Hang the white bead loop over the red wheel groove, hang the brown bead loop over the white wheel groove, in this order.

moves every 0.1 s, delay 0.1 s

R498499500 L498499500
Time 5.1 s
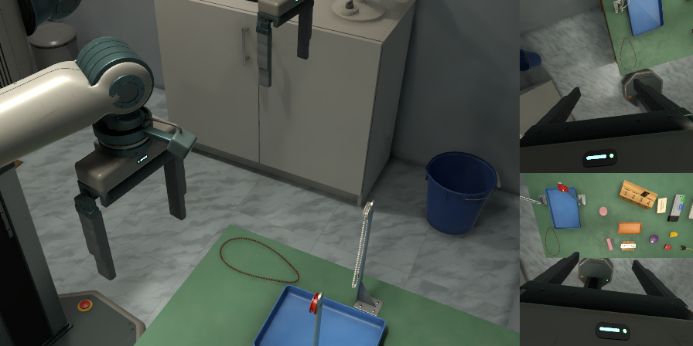C540 R459656396500600500440500420128e382604362 L514665527500600500440500420128e473578600

hold
L500499502499500499500
L503500504497501499500
L506501507495501498500e497510512
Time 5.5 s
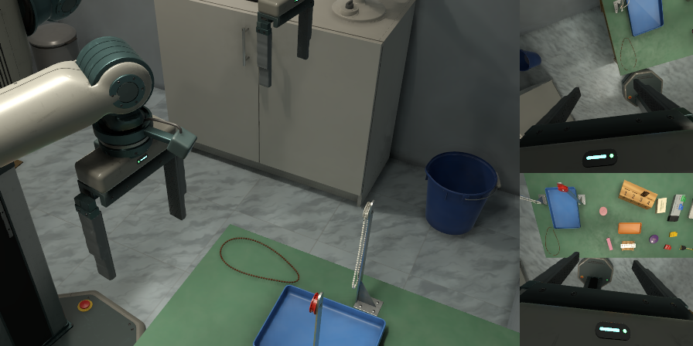C540 R459656396500600500440500420128e383604362 L514665527500600499440500420128e473579601

R498499500 L509503510493502498500e494514518
L512504512491503496500e492519523
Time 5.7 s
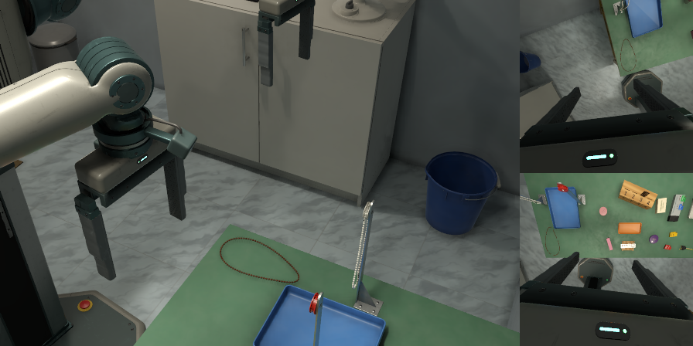C540 R459656396500600500440500420128e383604362 L515665528501600496439498420128e472581604

L514507513489504496500e490527529
L515509513487504495500e489533531
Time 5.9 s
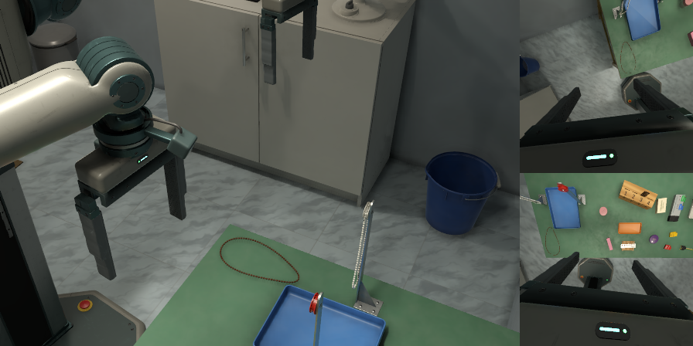C540 R459656396500600500440500420128e382604362 L518666530503600491438494422128e470585609

L516513511486505494500e489539531
L516517507485506493500e489545530
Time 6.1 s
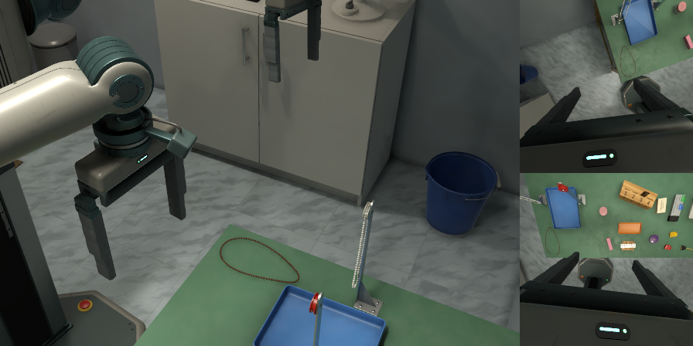C540 R459656396500600500440500420128e382604362 L521668533505598483436490424128e468592615

L517520502484508492500e491553527
L516522495483509491500e493557522
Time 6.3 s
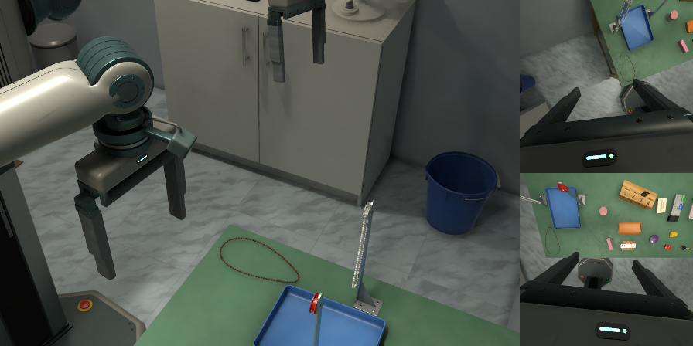C540 R459656396500600500440500420128e382604362 L524671534508596473433485428128e466601620

L515523488483510490500e495561517
L513524480483511489500e498561510
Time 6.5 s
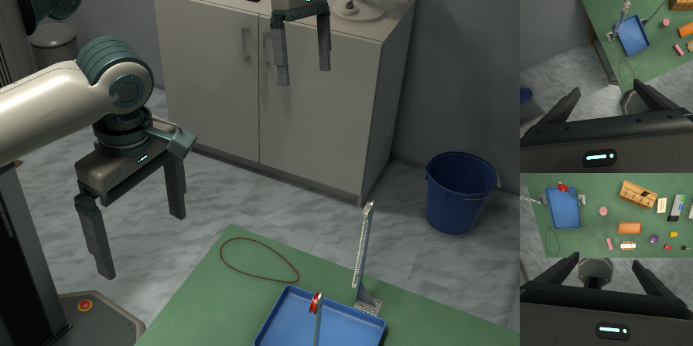C540 R459656396500600500440500420128e382604361 L527675533511592463428482433128e465612624

L511523473484512489500
L509522466485512489500e502562498
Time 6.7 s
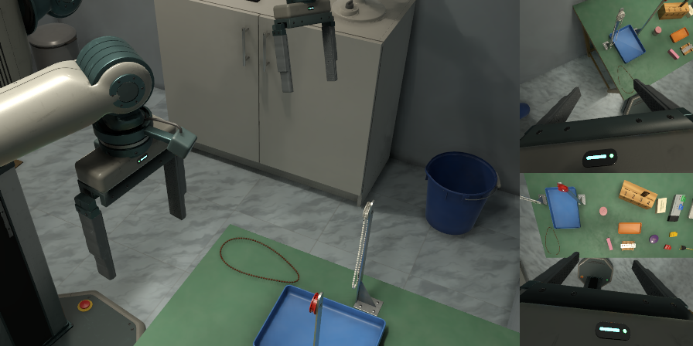C540 R459656396500600500440500420128e382604361 L530680529513587453422480440128e464622625

L507518461485512488500e504559493
L505515457486511488500e507556487
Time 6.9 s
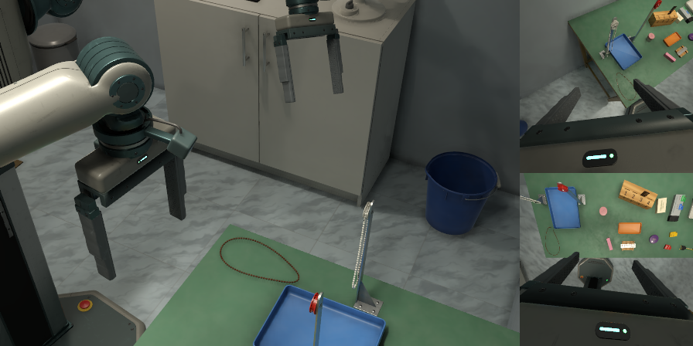C540 R459656396500600500440500420128e382604361 L531683524515582445417480448128e465632624

L503512455487511489500e508553484
L502508455489510490500e509549481
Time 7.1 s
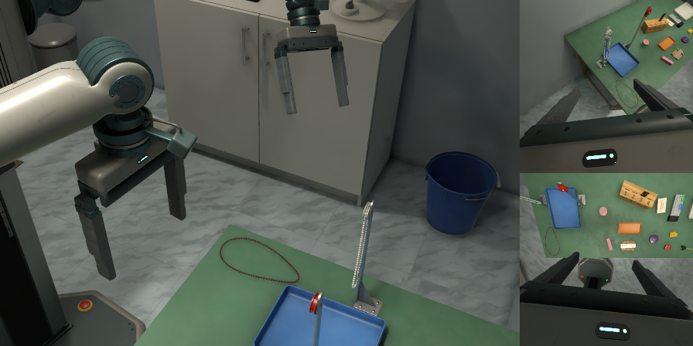C540 R459656396500600500440500420128e382604361 L532686516516576437412481455128e466640622

L500504458491509491500e510542479
L499502463492507492500e508533482
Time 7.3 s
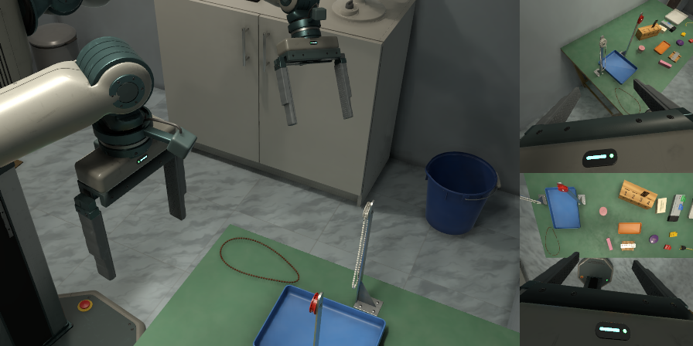C540 R459656396500600500440500420128e382604361 L533688509516571431409484462128e468647619

L498500470494506493500
L498499480496504495500
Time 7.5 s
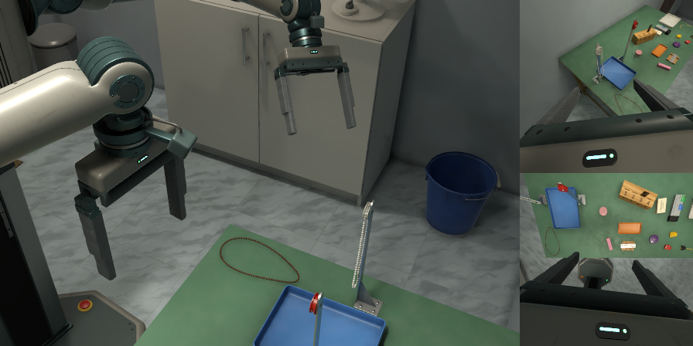C540 R459656396500600500440500420128e382604362 L533688502516567428407486467128e469652616

L498499489
hold
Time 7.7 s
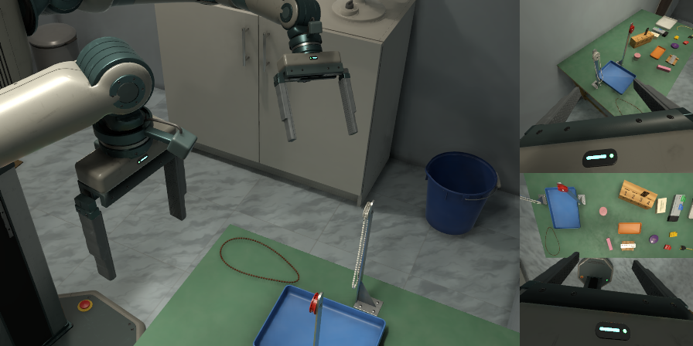C540 R459656396500600500440500420128e382604362 L533689499516565426406488469128e469654615

L498499499499500499500
hold
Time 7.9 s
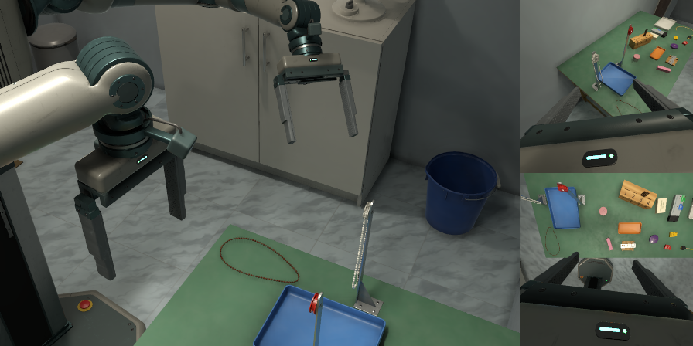C540 R459656396500600500440500420128e382604362 L533689498516565426405488470128e469654615

hold
L498498500500500500500
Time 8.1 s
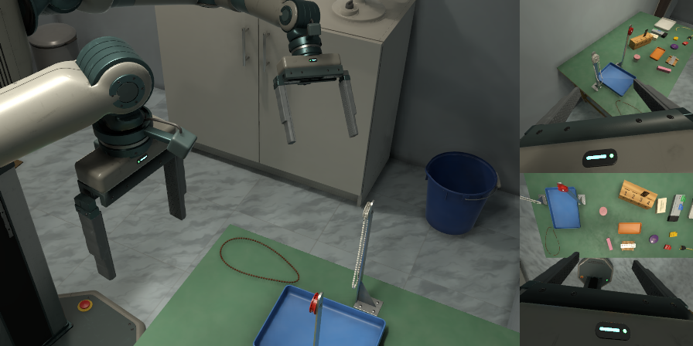C540 R459656396500600500440500420128e382604362 L533689498516564425405489470128e469654615

L499499499499500500460
L503504494496499498460
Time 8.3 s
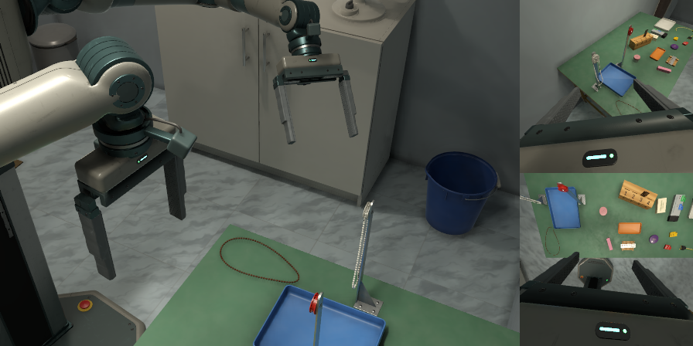C540 R459656396500600500440500420128e382604362 L533689498516564425405489470128e469654615

L507510487492499495460
L513518478487498492460
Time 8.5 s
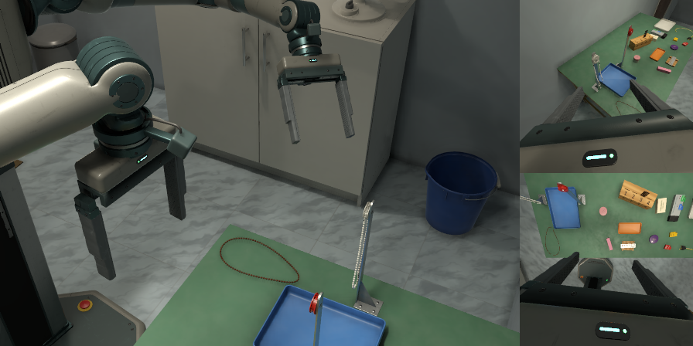C540 R459656396500600500440500420128e382604362 L534689497517562424405489470086e468657615

L517523472483497490463
L520526469480496489500
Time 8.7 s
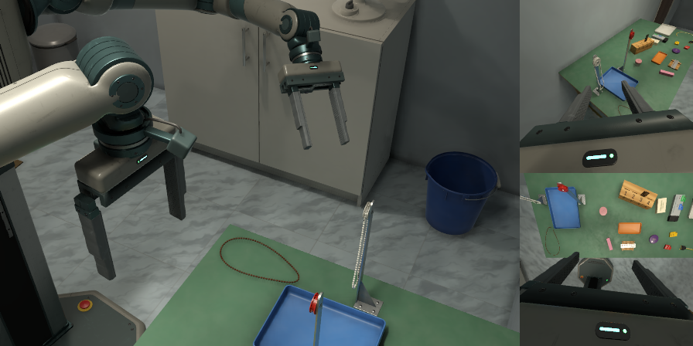C540 R459656396500600500440500420128e382604362 L536693493520556419405491470049e467664612

L520526468479496489500
L520527468479496488500
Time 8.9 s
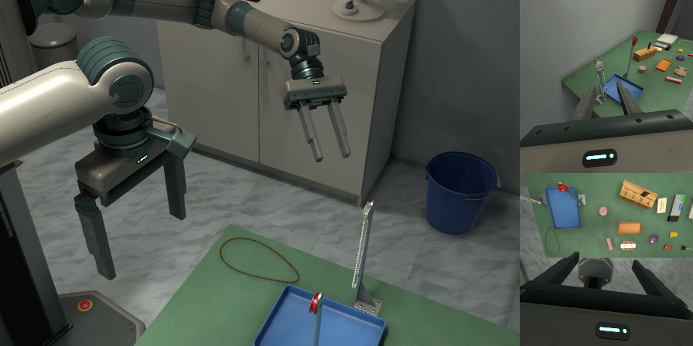C540 R459656396500600500440500420128e382604362 L540697488525544414405493469050e464676607

L520527468479495488500
L520528468480495488500
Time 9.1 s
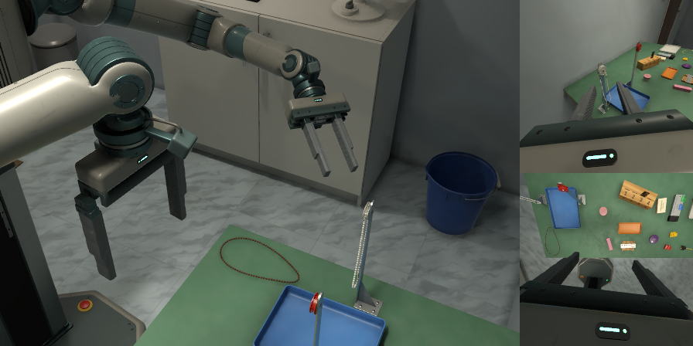C540 R459656396500600500440500420128e382604362 L543702483529532410405495468050e460688600

L520527468480495488500
L517523471482496490500
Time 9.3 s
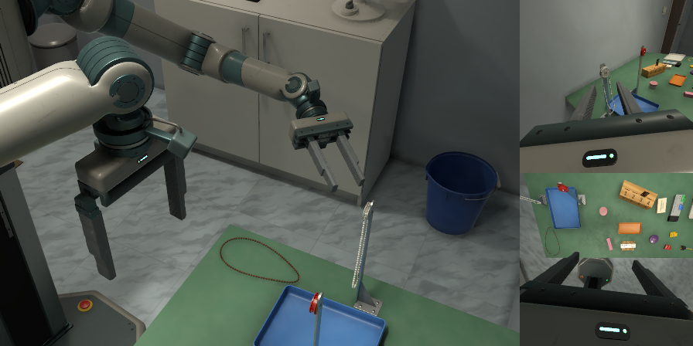C540 R459656396500600500440500420128e382604362 L547707477533519407406497466050e455701588

L513519476485496492500
L508511485491497495500
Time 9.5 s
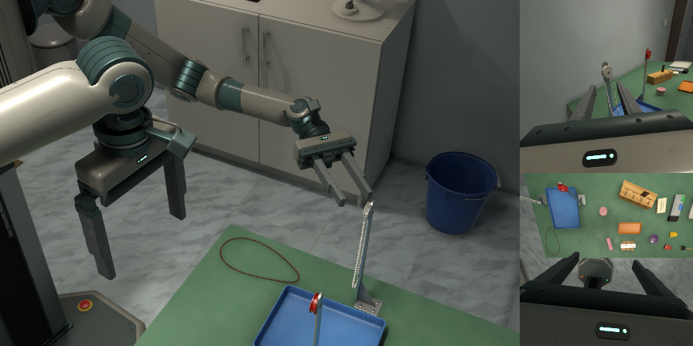C540 R459656396500600500440500420128e382604362 L550711472535507407407499464050e451710576

hold
hold
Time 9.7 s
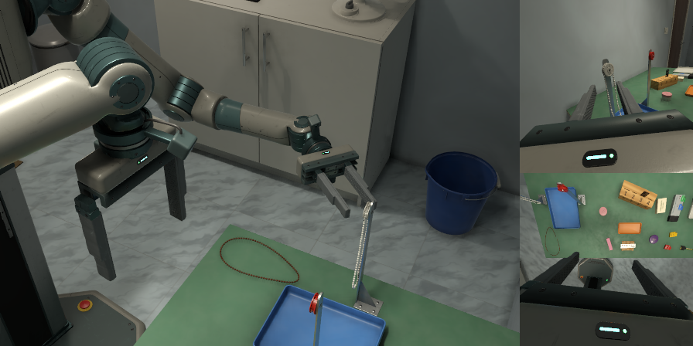C540 R459656396500600500440500420128e383604362 L552713470537501407407500463050e450712571

L498499500
hold
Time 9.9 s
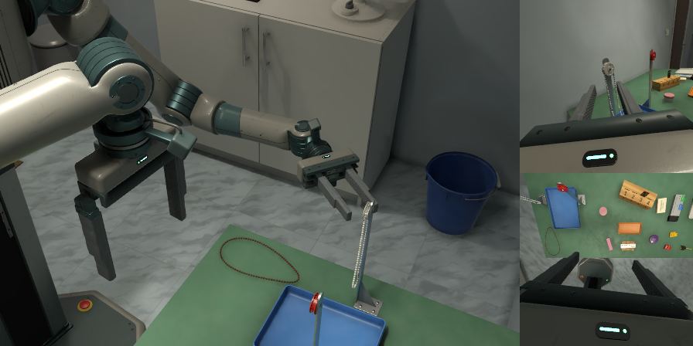C540 R459656396500600500440500420128e383604362 L552713470537500407407500463050e450712571

hold
hold
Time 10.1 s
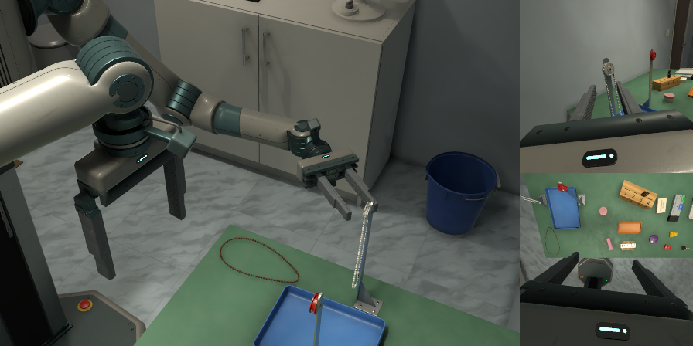C540 R459656396500600500440500420128e383604362 L552713470537500407407500463050e450712571

hold
L497497500
L497497500
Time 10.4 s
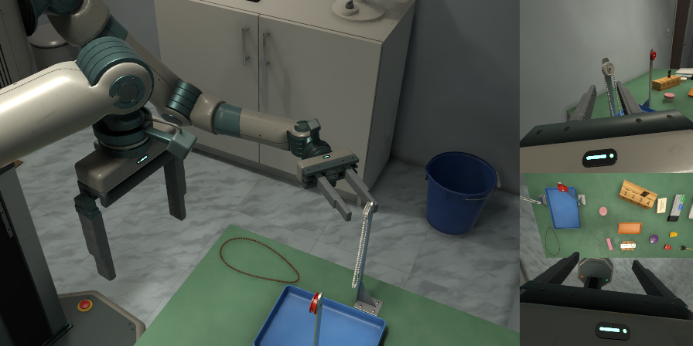C540 R459656396500600500440500420128e383604362 L551713470537500407407500463050e450712571

hold
hold
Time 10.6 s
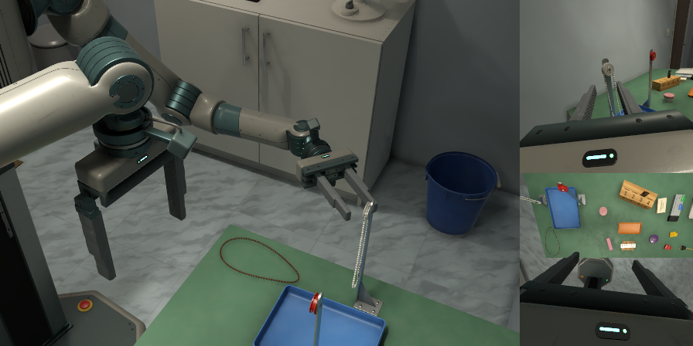C540 R459656396500600500440500420128e383604362 L551713470538500407407500462050e450712571

hold
L501499493500500499472
L504499486
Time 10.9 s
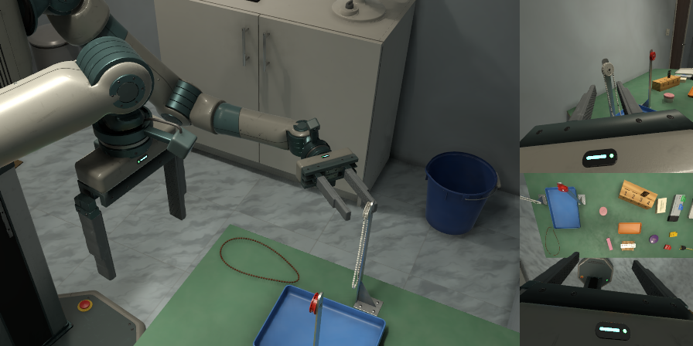C540 R459656396500600500440500420128e383604362 L551713469538500407407500462050e450712571

L506498481
L507498481500500500500
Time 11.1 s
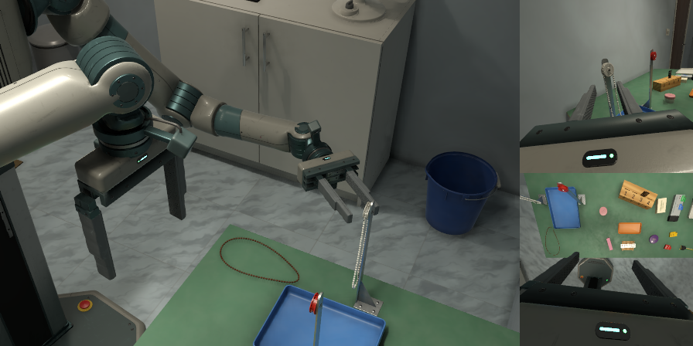C540 R459656396500600500440500420128e383604362 L553713466537500407407500463050e451713567

L504498487
hold
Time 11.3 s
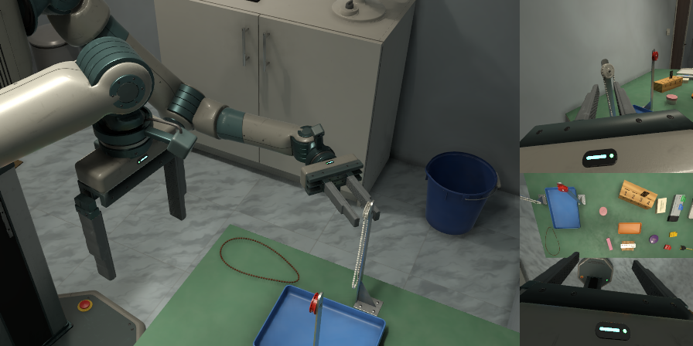C540 R459656396500600500440500420128e383604362 L554713463537500407407500463022e453712565

hold
hold
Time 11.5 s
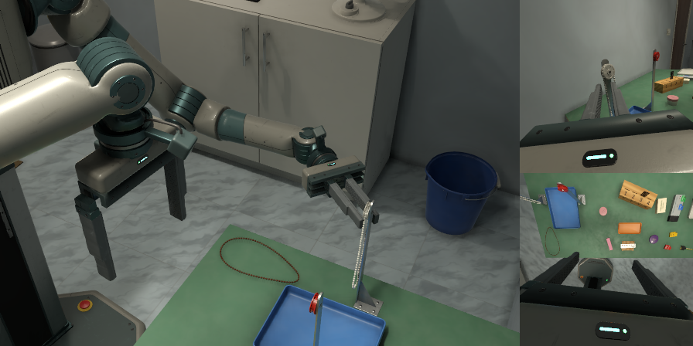C540 R459656396500600500440500420128e383604362 L554713463537500407407500463022e453712565

hold
hold
hold
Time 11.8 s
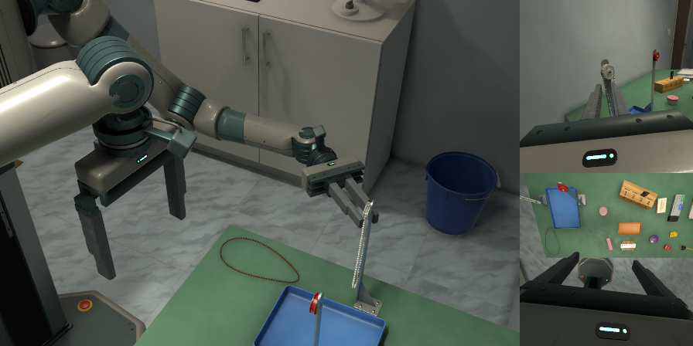C540 R459656396500600500440500420128e383604362 L554713463537500407407500463022e453712565

hold
L499499500500500500478
hold
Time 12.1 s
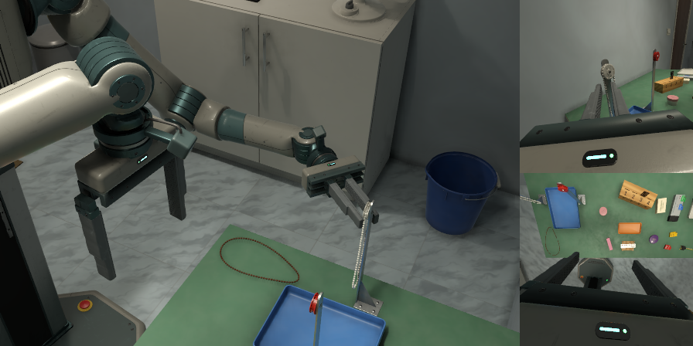C540 R459656396500600500440500420128e383604362 L554713463537500407407500463014e453712565

hold
L498498499
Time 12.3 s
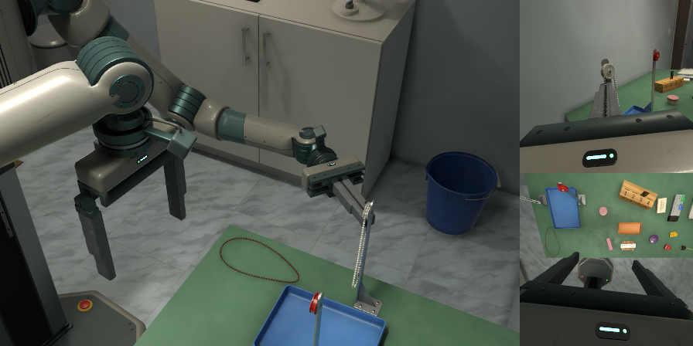C540 R459656396500600500440500420128e383604362 L554713463537500407407500463003e453712565

hold
hold
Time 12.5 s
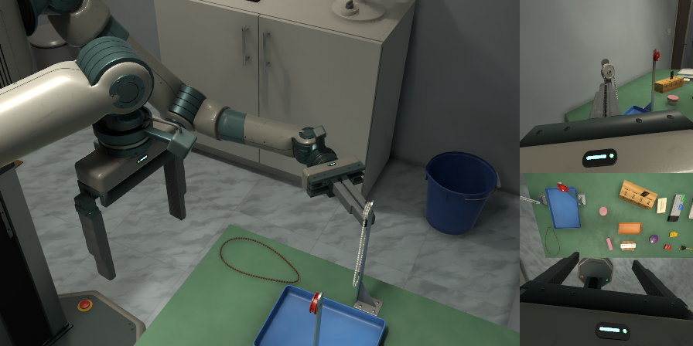C540 R459656396500600500440500420128e383604362 L554713463537500407407500463003e453712565

hold
hold
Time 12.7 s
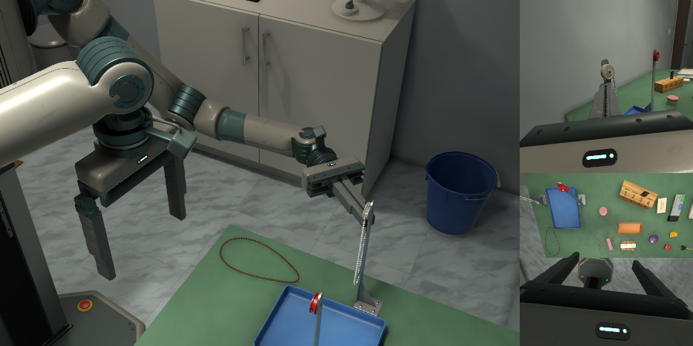C540 R459656396500600500440500420128e383604362 L554713463537500407407500463003e453712565

L501497506501500499500
L503493512503500498500e508491512
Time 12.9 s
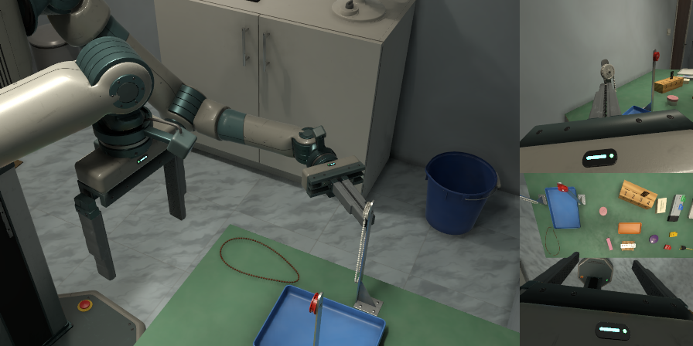C540 R459656396500600500440500420128e383604362 L554713463537500407407500463003e453712565

L504486518508500496500e513483526
L503478520513500493500
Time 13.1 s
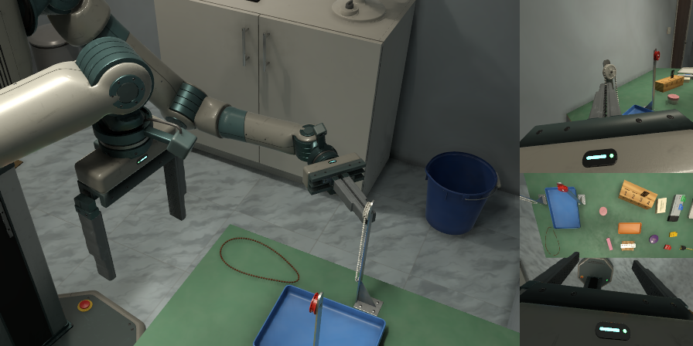C540 R459656396500600500440500420128e383604362 L555712466538502407407503463003e454710569

L500472516517500491500
L497467510519501490500
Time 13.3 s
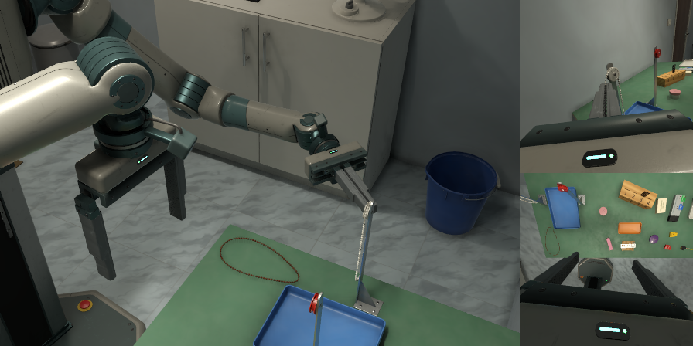C540 R459656396500600500440500420128e383604362 L556708469538509408408511463003e457705576

L492465501520501490500
L489466494520501490500
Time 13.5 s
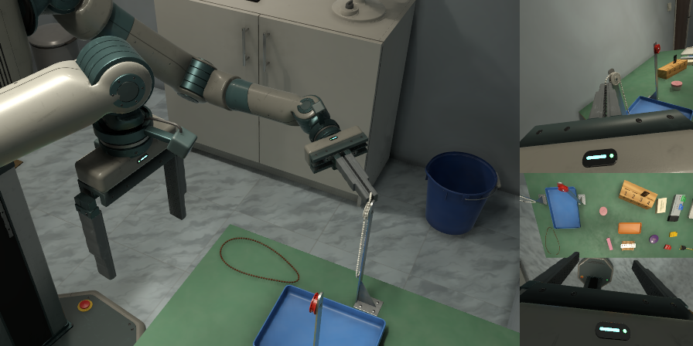C540 R459656396500600500440500420128e382604362 L555702470538517409409521465003e462697584

L482472486520501490500
L477478480520501489500
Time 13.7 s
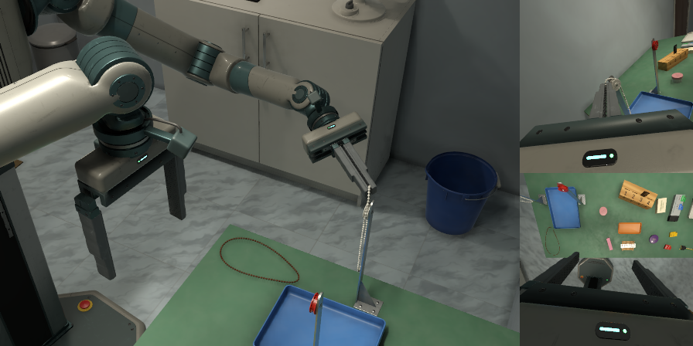C540 R459656396500600500440500420128e382604362 L553697468539526412410530469003e467690588

L471485476520500489500
L469491473520500490500
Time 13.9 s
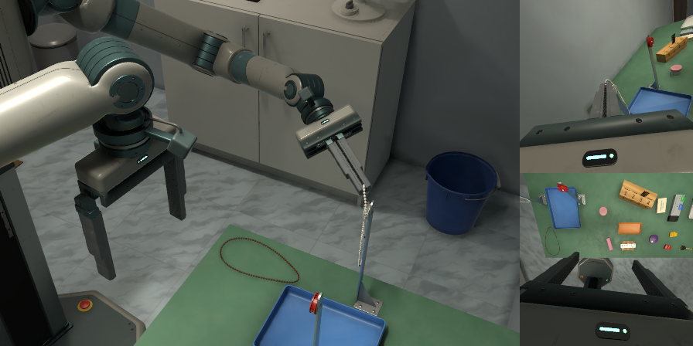C540 R459656396500600500440500420128e382604362 L548694464541533415412540473003e470687588

L467496468520502493500
L468498464520505496500
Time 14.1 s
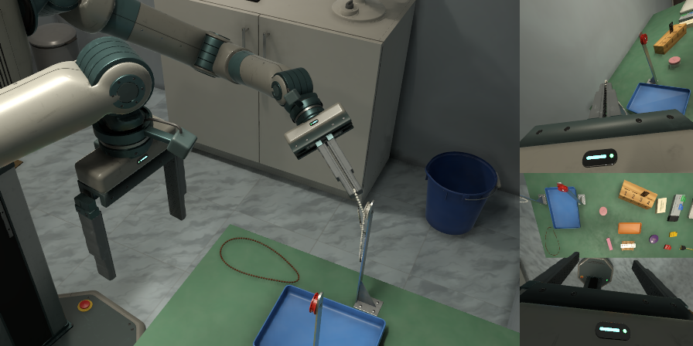C540 R459656396500600500440500420128e382604362 L543694459543541419414547478003e471687584

L469498461521508498500
L470499460521510500500
